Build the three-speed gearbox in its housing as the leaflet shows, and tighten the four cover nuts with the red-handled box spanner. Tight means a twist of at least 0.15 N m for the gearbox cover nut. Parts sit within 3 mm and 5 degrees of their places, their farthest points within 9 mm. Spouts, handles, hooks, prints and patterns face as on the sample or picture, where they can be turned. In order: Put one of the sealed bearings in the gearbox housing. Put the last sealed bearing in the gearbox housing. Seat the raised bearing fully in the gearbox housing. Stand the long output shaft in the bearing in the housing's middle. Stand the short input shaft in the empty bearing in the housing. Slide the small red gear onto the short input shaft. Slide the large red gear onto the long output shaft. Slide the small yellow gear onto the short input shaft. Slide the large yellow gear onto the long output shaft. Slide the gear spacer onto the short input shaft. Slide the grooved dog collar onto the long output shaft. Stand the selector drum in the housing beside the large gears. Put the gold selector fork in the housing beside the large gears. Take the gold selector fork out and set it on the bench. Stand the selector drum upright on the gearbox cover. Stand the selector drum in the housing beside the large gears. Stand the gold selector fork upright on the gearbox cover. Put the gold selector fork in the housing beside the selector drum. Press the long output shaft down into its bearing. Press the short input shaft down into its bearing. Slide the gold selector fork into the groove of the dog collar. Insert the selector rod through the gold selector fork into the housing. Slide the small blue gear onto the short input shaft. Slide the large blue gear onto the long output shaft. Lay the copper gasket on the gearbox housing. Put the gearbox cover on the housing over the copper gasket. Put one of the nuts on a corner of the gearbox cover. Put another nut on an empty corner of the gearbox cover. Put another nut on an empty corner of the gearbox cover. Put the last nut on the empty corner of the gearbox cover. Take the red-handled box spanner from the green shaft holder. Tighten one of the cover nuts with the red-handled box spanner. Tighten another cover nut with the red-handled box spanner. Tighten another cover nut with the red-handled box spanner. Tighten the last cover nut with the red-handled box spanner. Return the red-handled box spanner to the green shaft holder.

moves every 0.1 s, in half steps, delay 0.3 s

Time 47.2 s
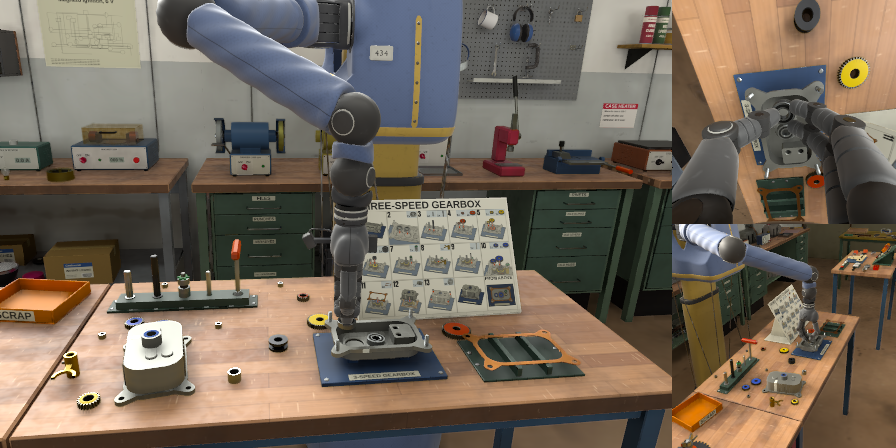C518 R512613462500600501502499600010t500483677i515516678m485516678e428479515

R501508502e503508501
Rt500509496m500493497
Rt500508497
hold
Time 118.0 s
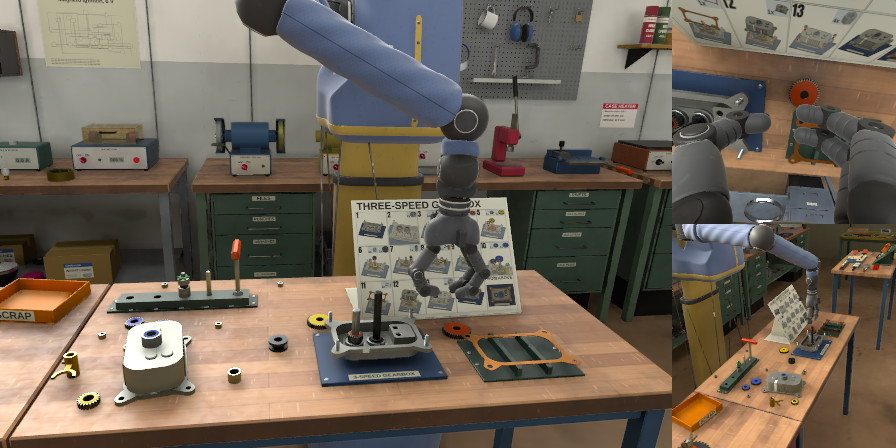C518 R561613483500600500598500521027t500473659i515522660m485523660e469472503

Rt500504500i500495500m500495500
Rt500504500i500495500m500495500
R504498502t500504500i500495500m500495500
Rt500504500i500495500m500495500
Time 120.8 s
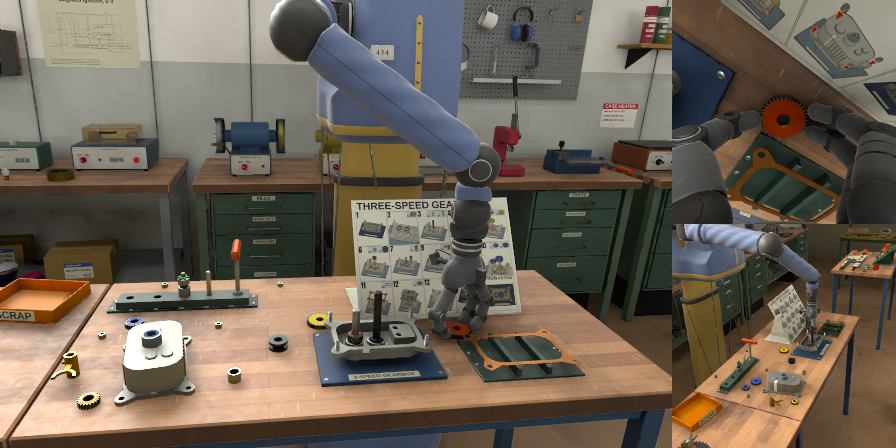C518 R570635488500600500577500564055t500460664i515538666m485538666e484484503

hold
Rt500504496i500496496m500495496
Rt500500502i500499501m500499501
Rt500506501i500495501m500495501
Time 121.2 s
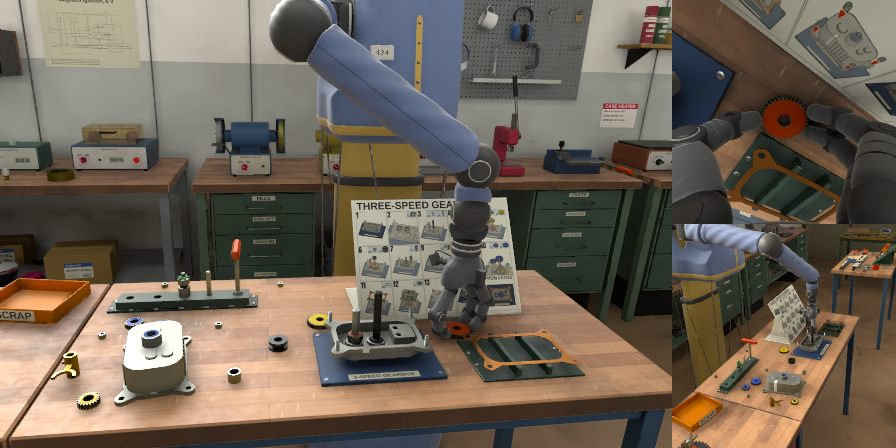C518 R570636488500600500577500564050t500463662i515536663m485536663e484484503

R502498503t500512498i500491499m500491499
Rt500514495i500490497m500490497
Rt500514494i500489495m500490495
hold
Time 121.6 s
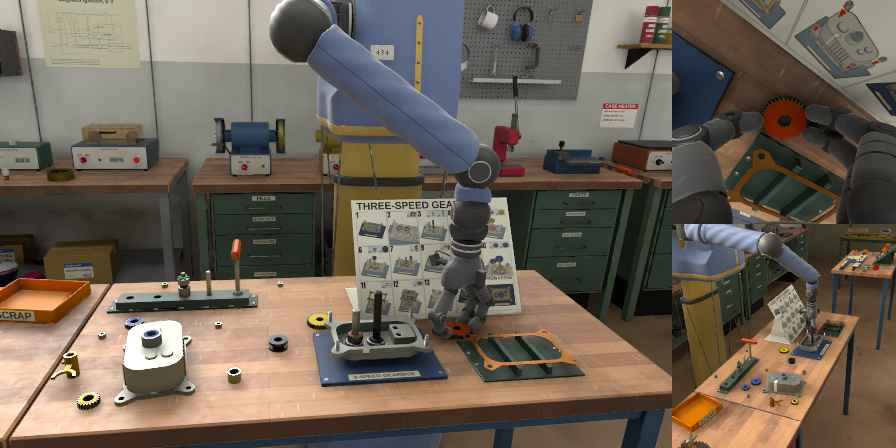C518 R570636488500600500577500564048t500464662i515534662m485534662e484484503

Rt500513494
R501496502
R501486502
R500468500500498500500e494478499
R491440494500494500500e484454498
R477414484500490500500
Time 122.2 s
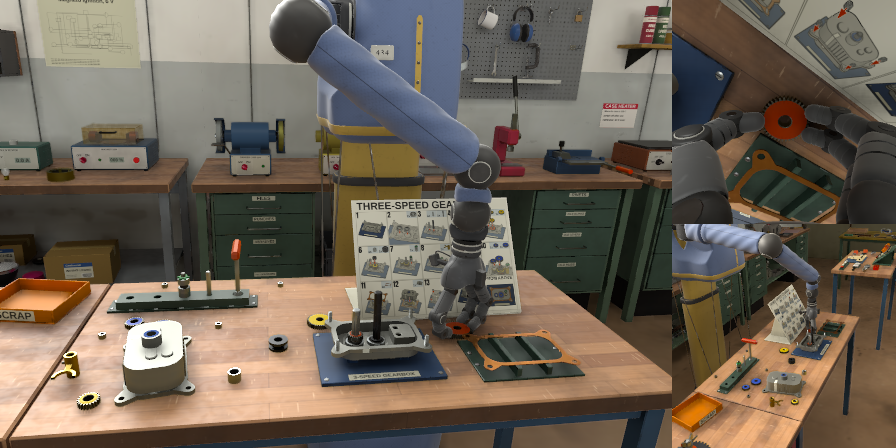C518 R570636488500600500577500564046t500465661i515534661m485533661e484484503

R456402469500486500500
R437404455502482499500e437424505
R423414443502478499500e434430509
R414426437500478500500e437438512
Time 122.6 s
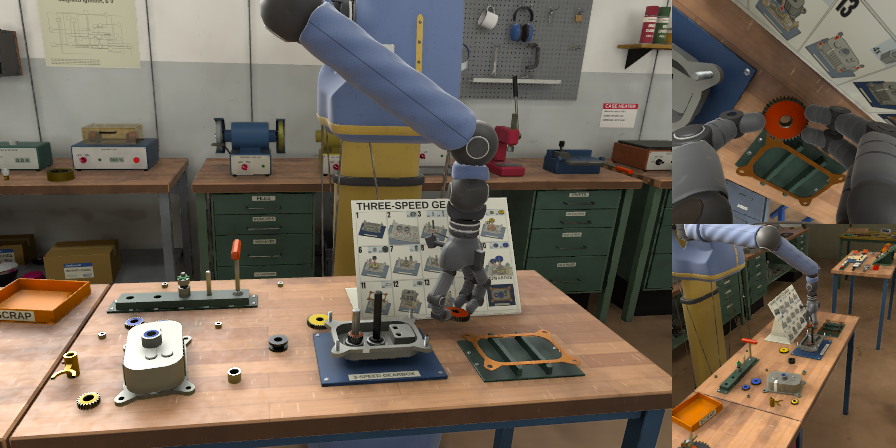C518 R567622485500600500573500569045t500466660i515534661m485533661e480475502

R410438434501480502500e440446515
R410442434501482502500e448454515
R423452443500486500500e454468513
R435466451500490500500e464476511
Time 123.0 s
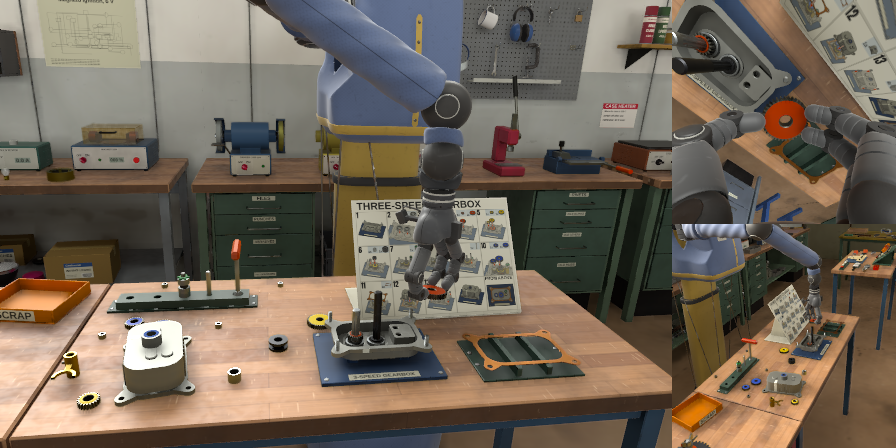C518 R549605472501600500561500579045t500466660i515534661m485533661e465459504

R460486471e482496505
R484500486498498501500e497508499
R496504498
hold
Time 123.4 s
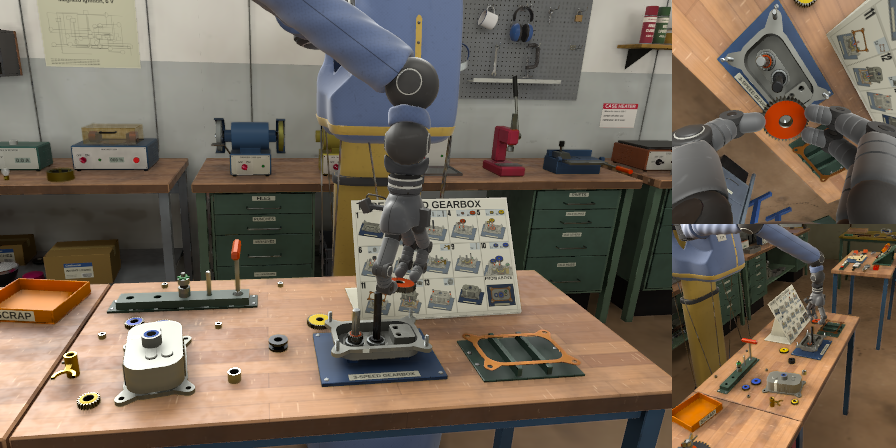C518 R533597460501600501553499585045t500466660i515534661m485533661e454450508

hold
hold
hold
hold
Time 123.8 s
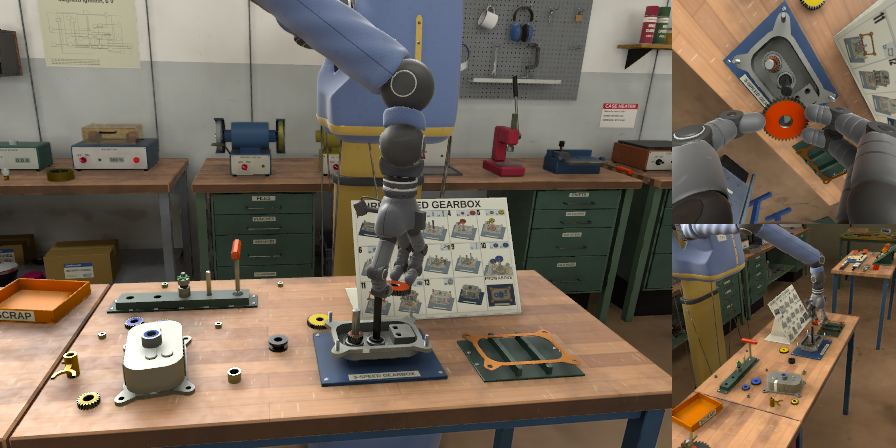C518 R531598459501600500553499585045t500466660i515534661m485533661e453450508

R489498509506500498500e479524501
R476498518511500495500e452538507
R470500520512500492500e449538509
R473502517510500493500e467522507
R484502513507500496500
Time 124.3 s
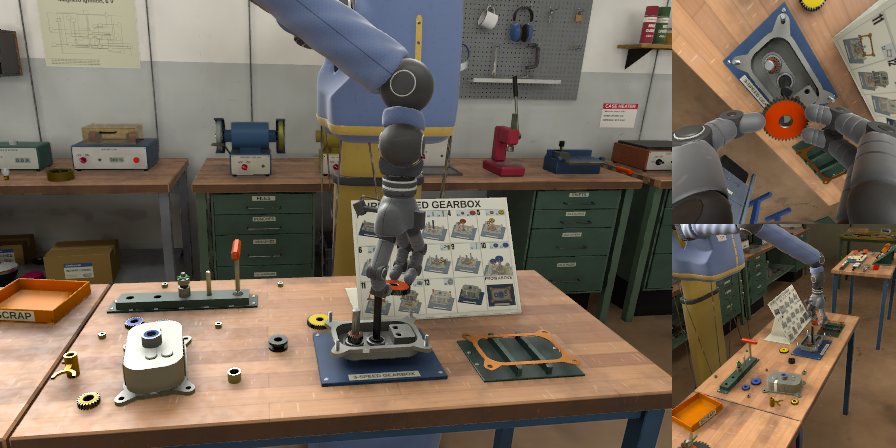C518 R530598460501600502553498585045t500466660i515534661m485533661e451452508

R495504508
R503504505
R504506502
R501508502
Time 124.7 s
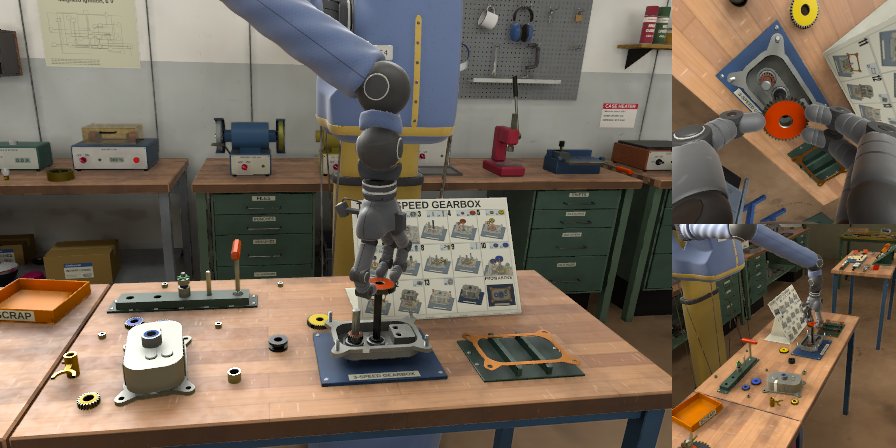C518 R524599463506599509552489584045t500466660i515534661m485533661e443456510

R499508503
hold
hold
R504494502
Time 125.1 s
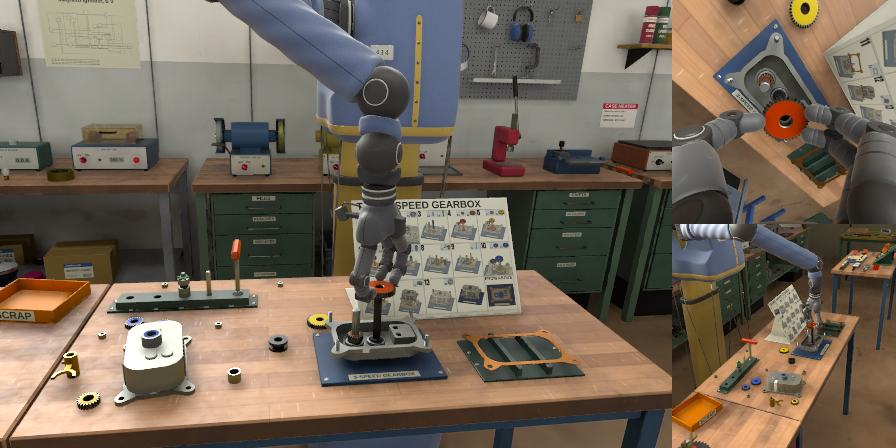C518 R525602463506599509552489584045t500466660i515534661m485533661e443458510

hold
hold
hold
R501516502500502500500
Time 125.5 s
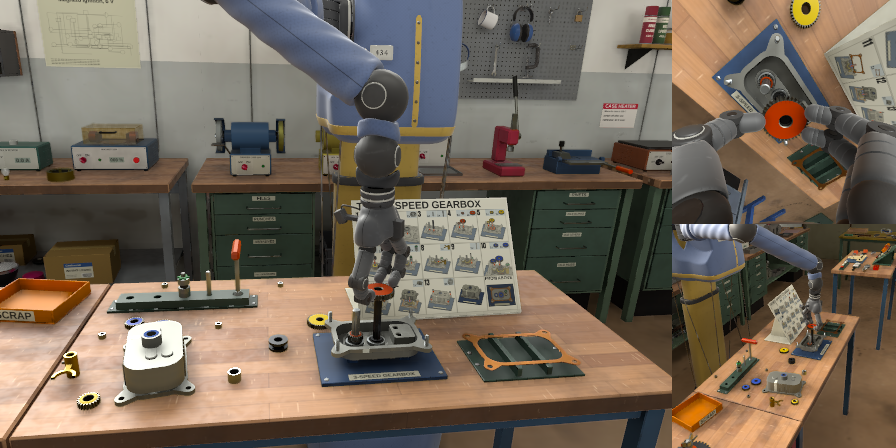C518 R524602463506599509552489584045t500466660i515534661m485533661e443458510

R501538502500506500500
R502548503500508500500
R501548502498508501500
R501546502498506501500
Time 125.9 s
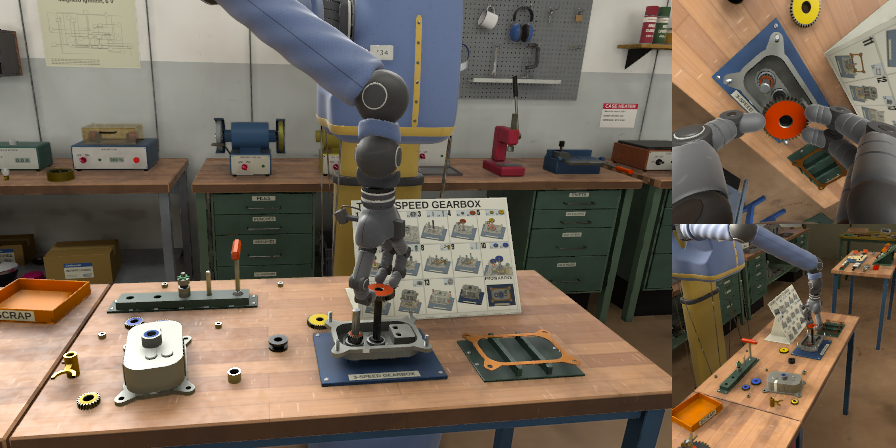C518 R525604463506599509553489584045t500466660i515534661m485533661e443459510

R500546504498506501500
R502542503497508502500e513532494
R502538503495508503500e516526495
R502524503
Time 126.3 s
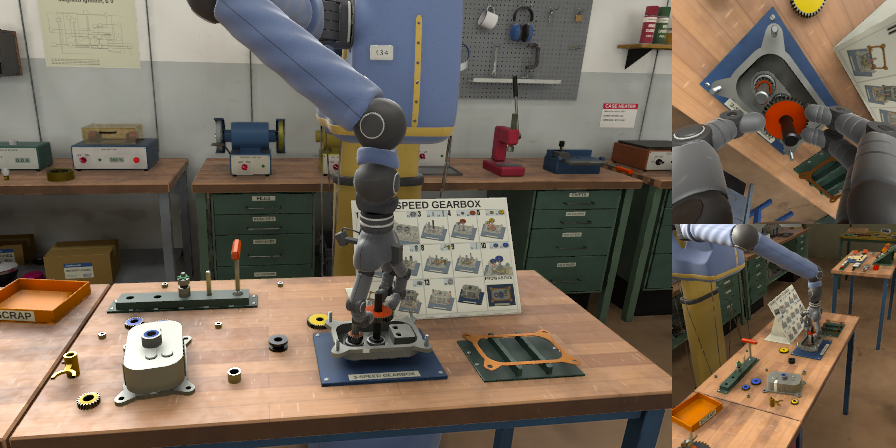C518 R525615463506599509557489581045t500466660i515534661m485533661e444468509

R502514503
R501506502498500501500
hold
hold
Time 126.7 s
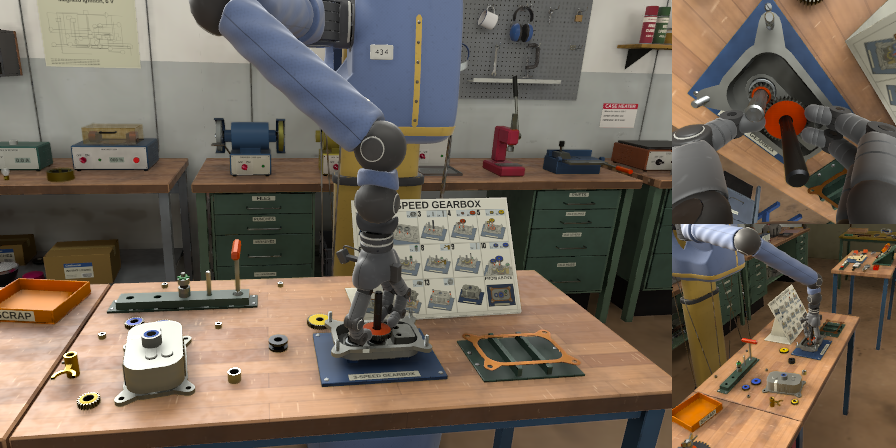C518 R525624463505600507561492579045t500466660i515534661m485533661e446473508

R502494503
R502496503t500509497i500492497m500493498
Rt500503499i500497499m500497499
Rt500499500i500501501m500501501
Rt500498500i500502504m500502504
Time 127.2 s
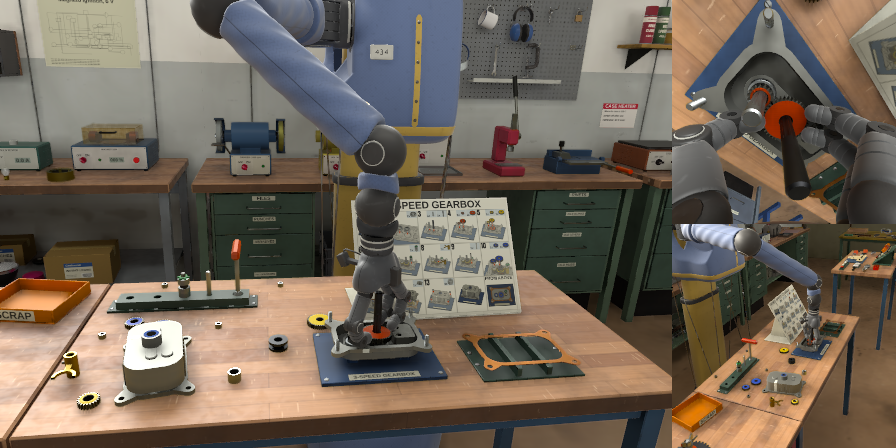C518 R525625463505600506561492579045t500466660i515534661m485533661e447474508

Rt500497500i500503506m500503506
Rt500497501i500502504m500503505
Ri500500499m500502502
Ri500499498
R501498502m500503501
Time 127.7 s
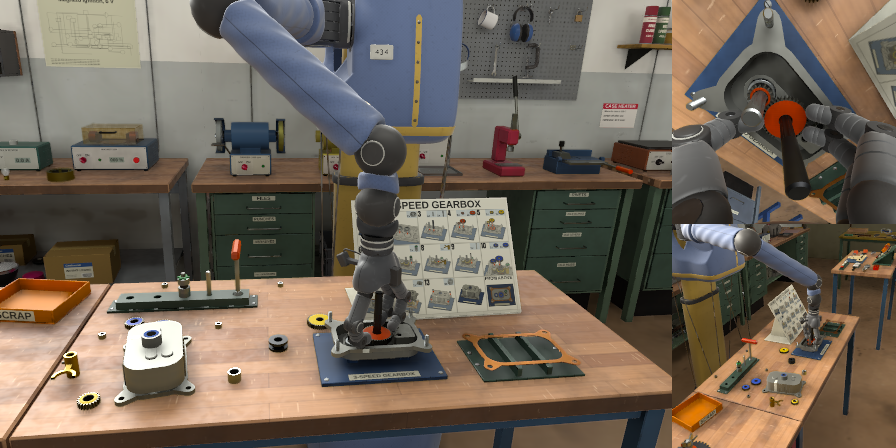C518 R525625463505600506561492579049t500464660i515536665m485535664e447474508

R501486502
R502466503t500499500m500503502
R502430503t500498503m500500499
R502400503t500499502i500501500m500500498e487438506
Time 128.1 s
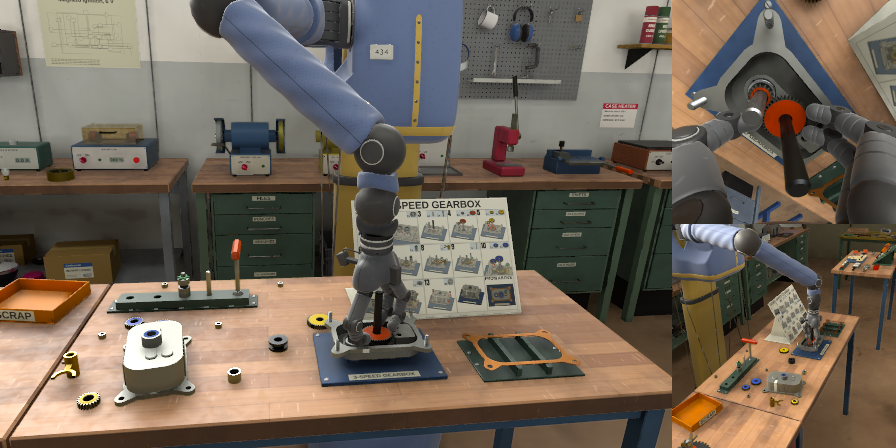C518 R525625463505600506561492579051t500462662i515536665m485535665e446473508

R498388501500502500500
R487400499500506500500i500502500
R451432487501520502500
R412466471501536502500e441492524
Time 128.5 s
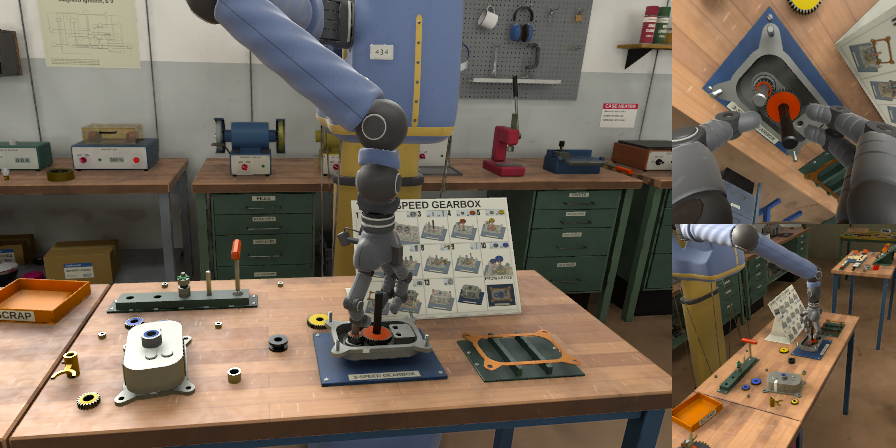C518 R525611463505600505561493579054t500460664i515536665m485537666e443465509

R386488464501550502500e429504529
R378496462498560501500e424516533
R377498461498566501500e426524533
R378502462499570503500e432530532
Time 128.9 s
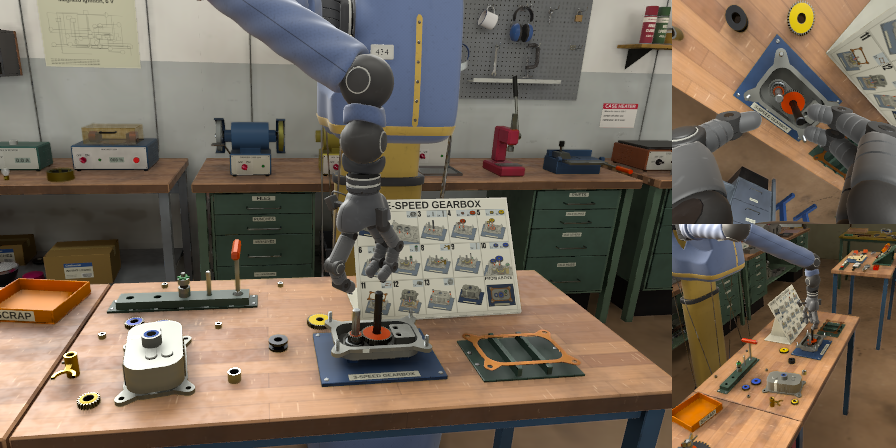C518 R514597460505600504572493569054t500461664i515537665m485537665e433456514

R376506463499574503500e445530529
R380508461498576504500
R380512461499576503500
R380514461499578503500
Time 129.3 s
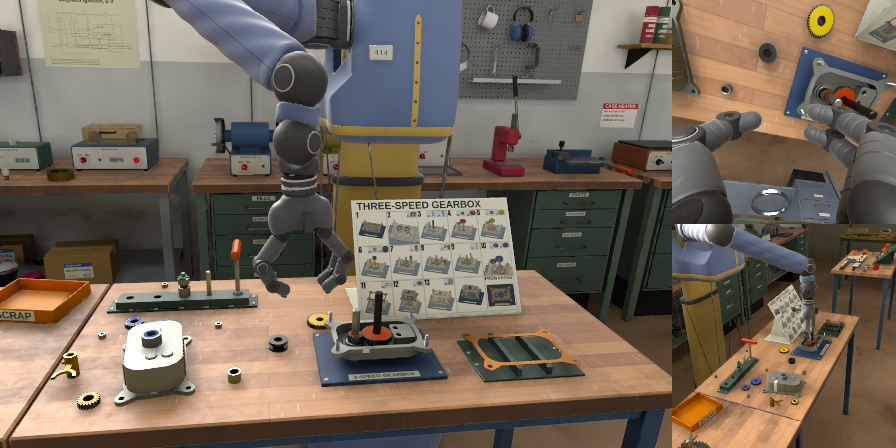C518 R487597451506600502596494527054t500461664i515538665m485537665e416460521

R378520462500580504500e475536514
R380522461500578504500e487536506
R380524461500576504500e495544503
R383530463499574503500e500546500
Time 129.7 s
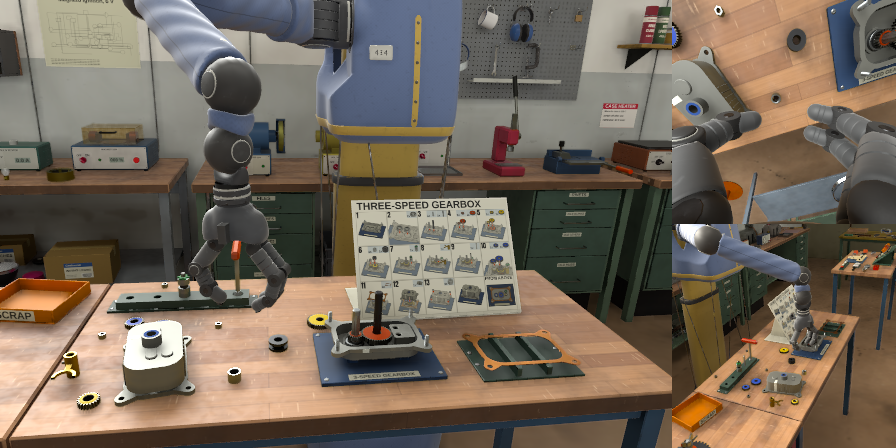C518 R461600441504600499595496470054t500461664i515538665m485537665e406467528

R383536463499570503500
R388542463499564503500
R393552464499558503500
R400562467499552503500
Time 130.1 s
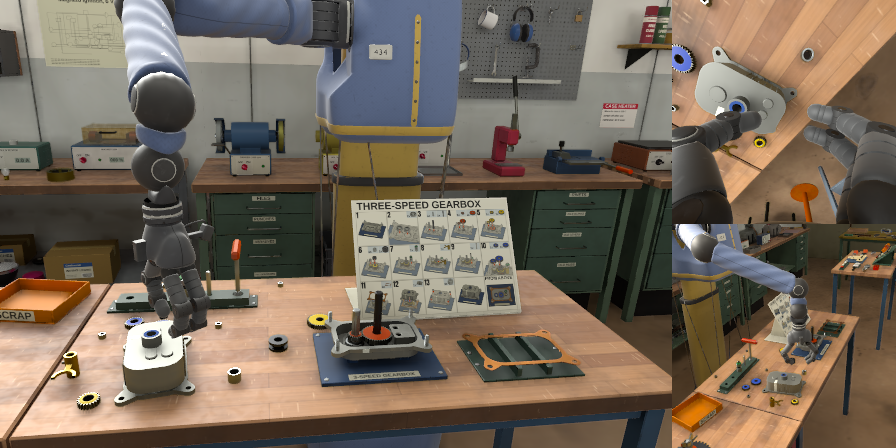C518 R434606432502600499563498422054t500461664i515538665m485537665e403474530

R422570474499534503500
R451568484499516503500
R480550494498506504500
R497526499
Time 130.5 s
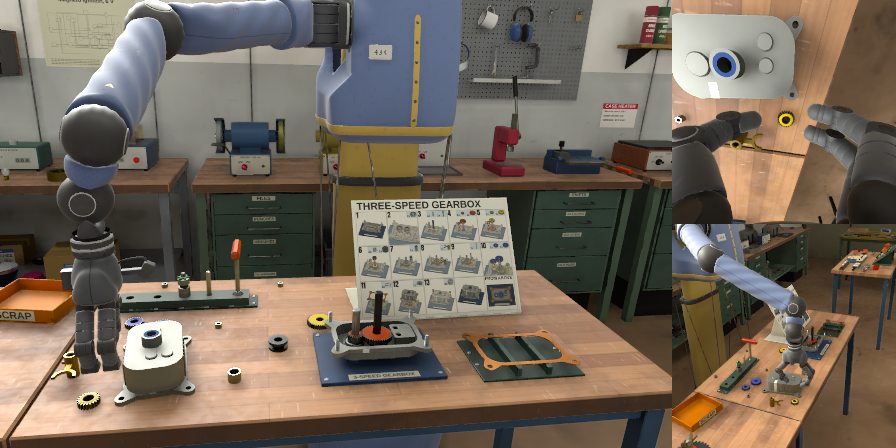C518 R409618424501600500522500403054t500461664i515538665m485537665e409487526

R502506503
hold
hold
R505496504500500500500
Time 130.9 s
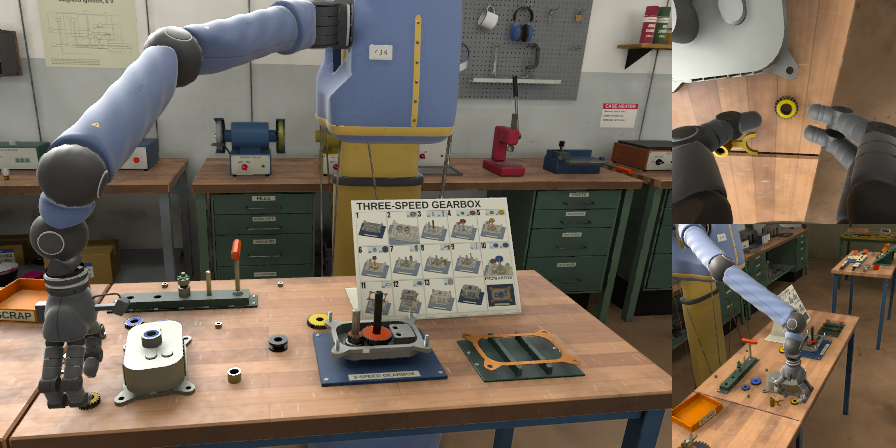C518 R402630421500600500514500401054t500461664i515538665m485537665e418498523

hold
hold
hold
R508506505t500503497i500496495m500496495
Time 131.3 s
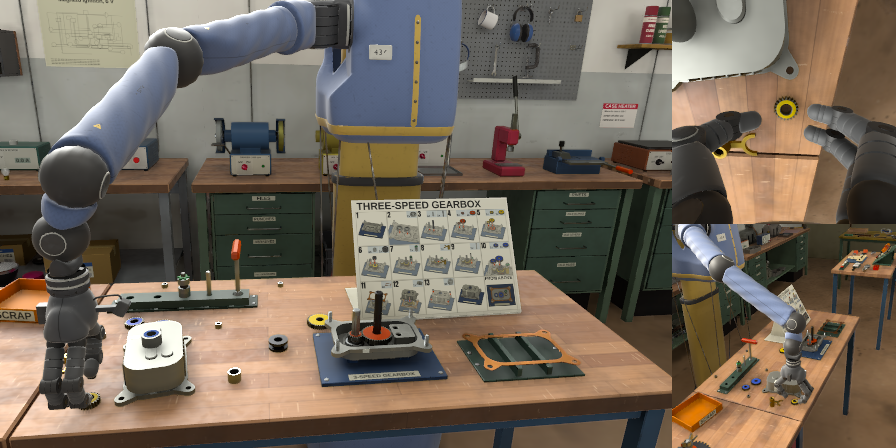C518 R402630421500600500514500401054t500461664i515538665m485537665e418498523

R514516503t500512495i500488495m500489495e545530481
R512518504t500503499i500499500m500499500e543530482
R507514503t500498500i500499499m500499499e541532483
R502508506t500504499i500496499m500495499
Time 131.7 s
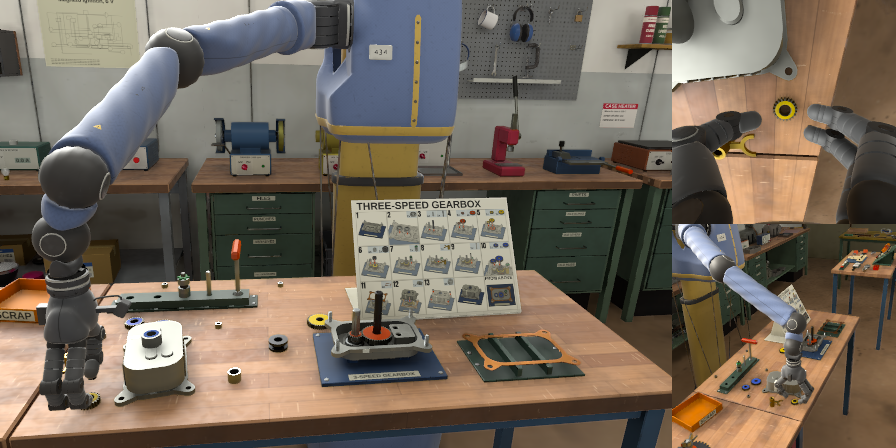C518 R402631421500600500514500401053t500461663i515537664m485536664e419499522

R502502506t500499501i500494497m500494497
Rt500498500i500496499m500496499
R504498507t500505499i500497500m500498500
Rt500507497i500498500m500498500
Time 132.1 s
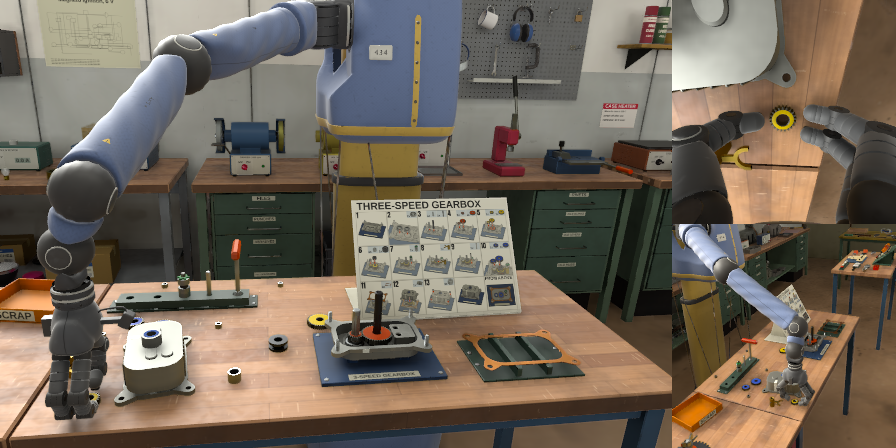C518 R404635421500600500514500401043t500465661i515531661m485531661e422502521

Rt500501498i500499500m500499500
Rt500504499i500495500m500495500
Rt500504500
Ri500495500m500495500
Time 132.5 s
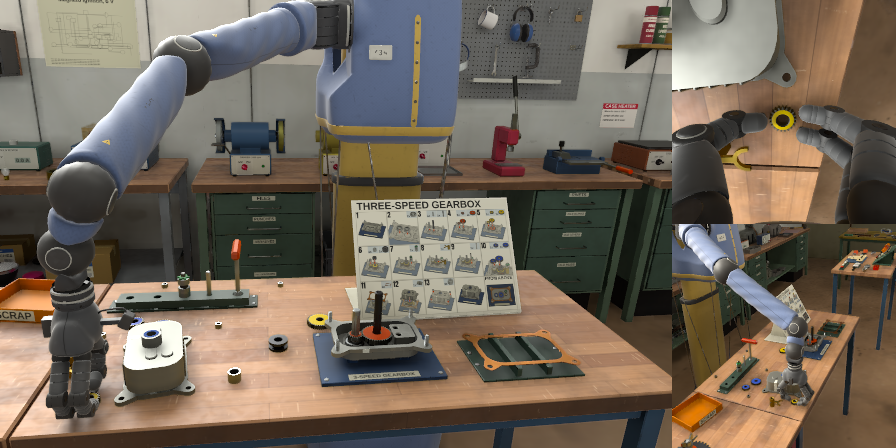C518 R404636421500600500515500401033t500470659i515526660m485526660e422502521

Rt500504500i500495500m500495500
Rt500504500i500495500m500495500
Ri500495500m500495500
Rt500499500i500499500m500499500
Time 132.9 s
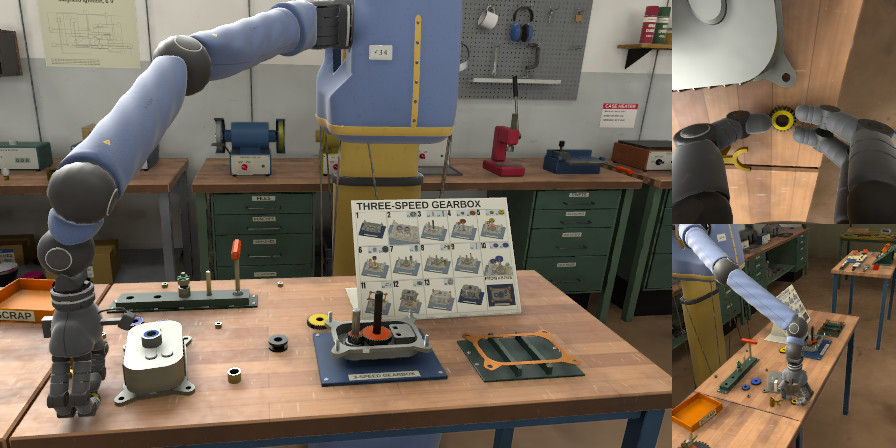C518 R404636421500600500515500401025t500474659i515522660m485522660e422502521

Rt500502498i500498499m500498499
Rt500506496i500496497m500496497
Rt500509496i500494497m500494497
Rt500508496
Rt500509496i500492497m500492497
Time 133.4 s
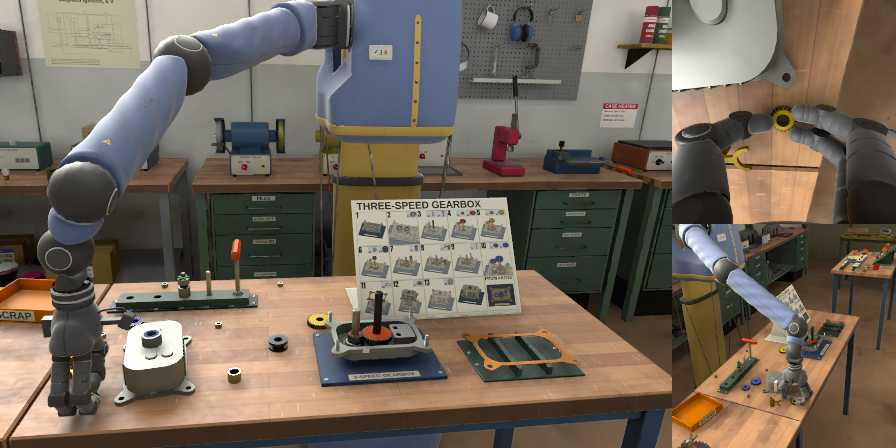C518 R404636421500600500515500401020t500476659i515518660m485518660e422502521

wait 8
R504496509
hold
hold
R503496508
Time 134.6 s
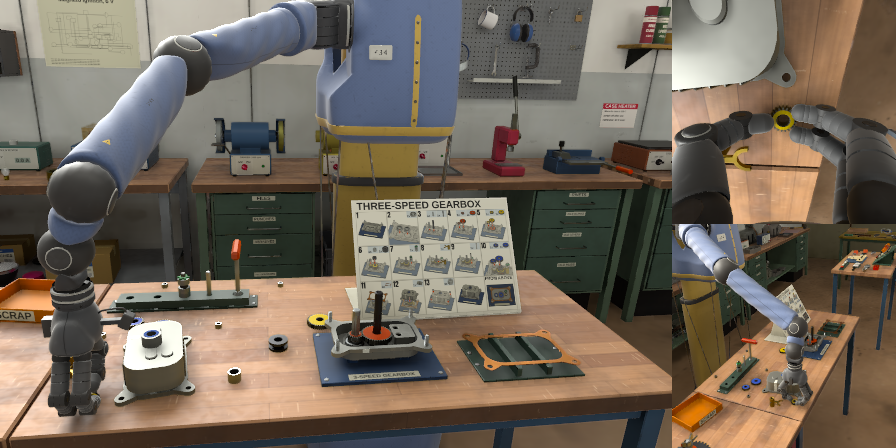C518 R404636421500600500515500401019t500476659i515518660m485518660e422502521

hold
R503494508
R502484506
R504466507
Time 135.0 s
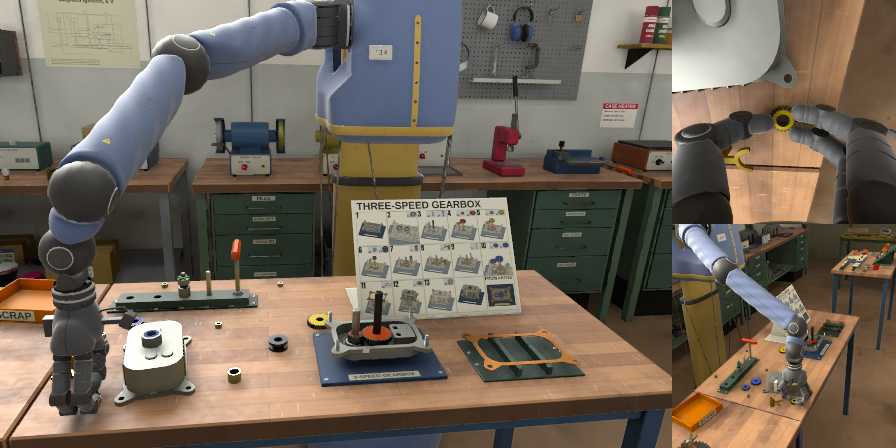C518 R404635421500600500515500401019t500476659i515518660m485518660e421502521

R514434510
R527412516500498500500
R562414529
R597434540502498499500
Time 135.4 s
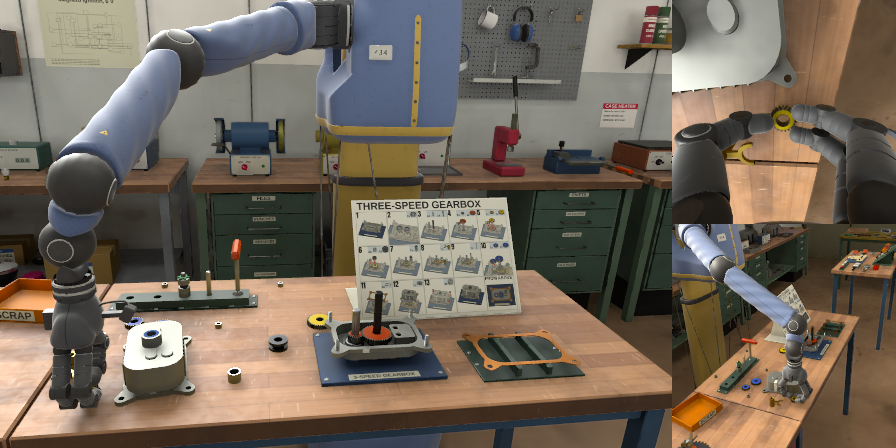C518 R404631421500600500515500401019t500476659i515518661m485518660e419499522

R618454546
R626466545502496499500e494484502
R626478547e502490499
R629480548502496499500e511498491
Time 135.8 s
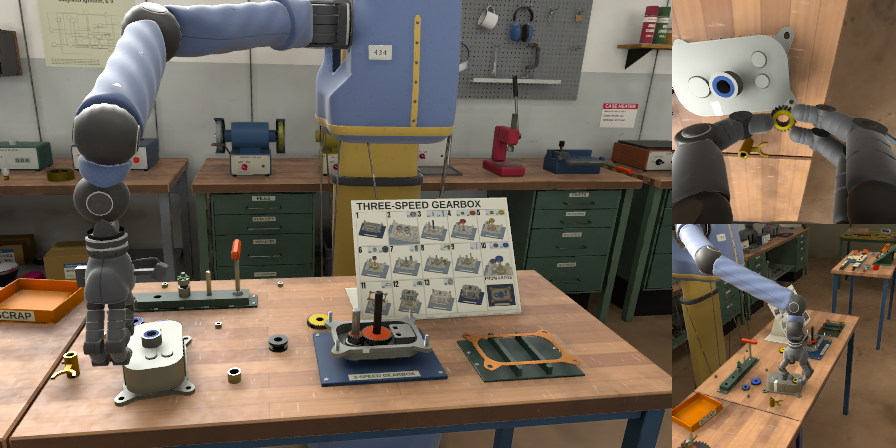C518 R419615427500600499516499401019t500476659i515518661m485518660e406487528

R627482549e515500490
R627484549503498498500e524504485
R626484547503496498500e529508482
R629484548e534506478
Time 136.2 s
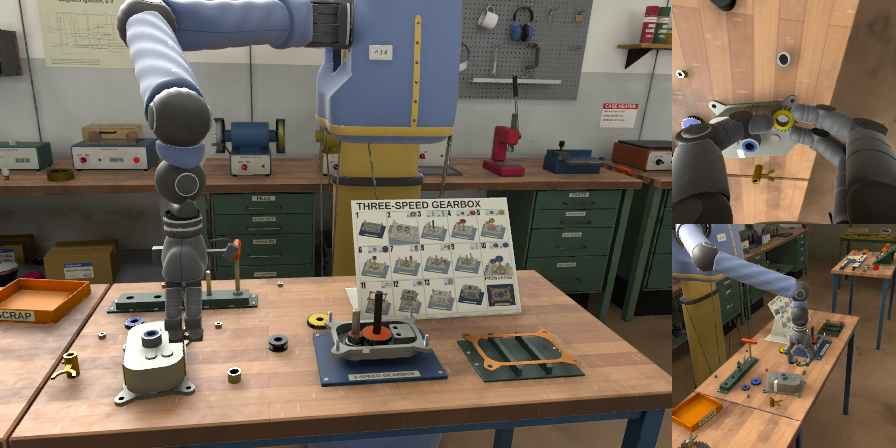C518 R446610437499600499519499402019t500476659i515518661m485518660e403483530

R627484549502498499500e537504476
R627484549502498499500e544504472
R624484548502496499500e546506472
R623484547e549506473
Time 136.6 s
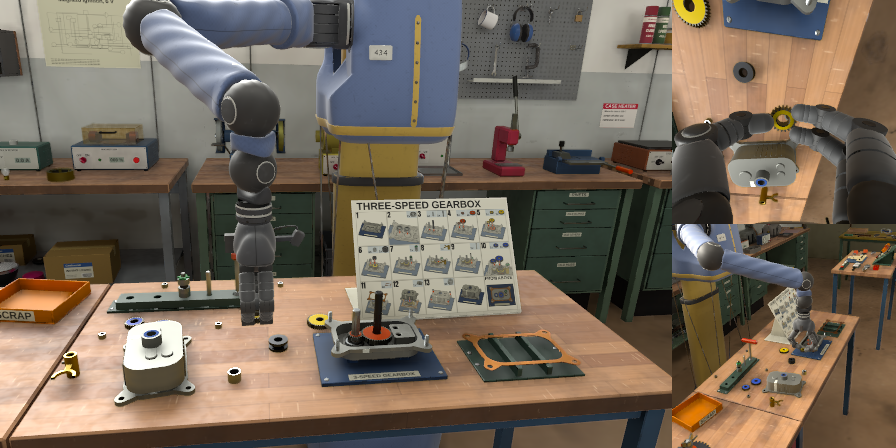C518 R473607448500600500520500402019t500476659i515518661m485518660e407482527

R609490544e553508471
R592496536
R560502523
R529506512
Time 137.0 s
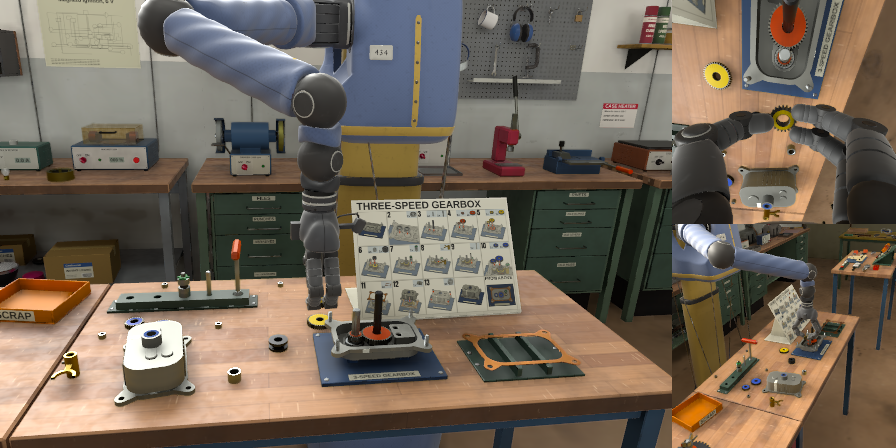C518 R499605458500600500522500402019t500476659i515518661m485518660e417482521

R508504505
hold
hold
hold
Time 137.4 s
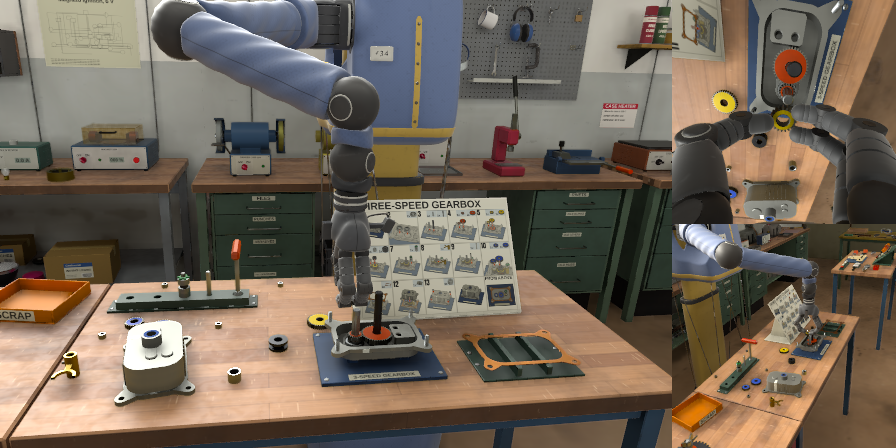C518 R510606462500600501522501402019t500476659i515518661m485518660e424484517

hold
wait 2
R502496499
hold
hold
